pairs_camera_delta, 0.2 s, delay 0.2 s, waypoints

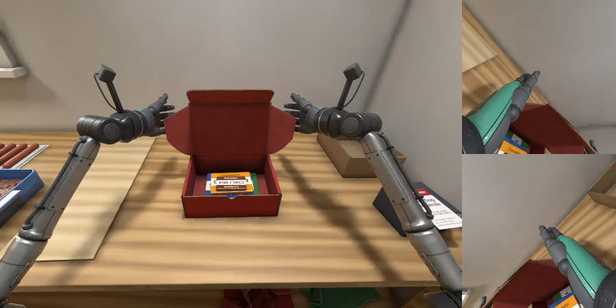R 114 -119 565, -92 -13 36, 38 -23 90, 29, tips 55 104 74, 27 143 97, 5 154 102, -17 145 97, -40 123 85. L -117 -114 556, 90 -16 40, 43 21 -88, 30, tips 57 -103 74, 26 -143 97, 4 -153 102, -18 -145 97, -39 -120 89. Base. Head -1 27. Camera 1310, 0 -82 -57

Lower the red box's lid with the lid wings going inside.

R: position x=-20 y=+8 z=-17 rotation rx=+0.1 ry=+0.3 rz=-0.2 grip=+1 thumb thumb_x=+0 thumb_y=+0 thumb_z=+0 index index_x=+0 index_y=+0 index_z=+0 ring ring_x=+0 ring_y=-1 ring_z=+0 little little_x=+0 little_y=+0 little_z=+0 | L: position x=+22 y=+7 z=-16 rotation rx=+0.0 ry=-0.2 rz=+0.4 grip=-1 thumb thumb_x=-2 thumb_y=+0 thumb_z=+0 index index_x=+0 index_y=+1 index_z=+0 middle middle_x=+0 middle_y=+0 middle_z=+0 ring ring_x=+0 ring_y=+0 ring_z=+0 little little_x=-1 little_y=-2 little_z=-3 | base forward=+0 left=+0 turn_left=+0.0 | head pan=+0.0 tilt=+0.1
